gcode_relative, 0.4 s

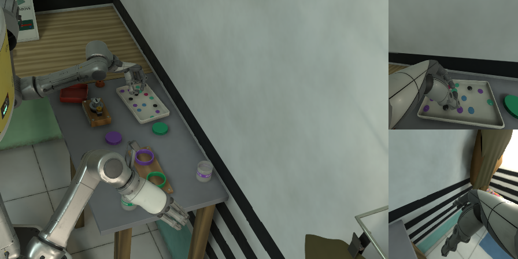R 570 -241 1014, 32 38 -87, 77 -64 0, 104, tips 9 -10 133, 25 112 135, 7 113 135, -11 113 131. L 499 440 855, 39 -31 -87, -62 -78 0, 2, tips 18 -38 122, 19 -63 124, 7 -48 70, -11 -46 62. Camera 455 -1177 2162, 12 73 -67, 99 -6 12

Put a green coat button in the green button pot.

T1 G91 G1 X-0.1 Y-0.2 Z0.0
T2 G91 G1 X-3.5 Y-82.0 Z10.2 A0.2 B0.1 C-2.1 S0.1
